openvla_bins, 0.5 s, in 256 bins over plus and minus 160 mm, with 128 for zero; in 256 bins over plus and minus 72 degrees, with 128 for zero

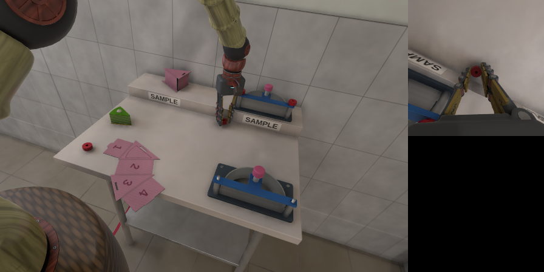R 81 -70 853, -8 76 64, -97 11 -24, 27. Camera 515, 8 -76 -64

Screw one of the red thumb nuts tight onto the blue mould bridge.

125 131 83 130 110 113 0
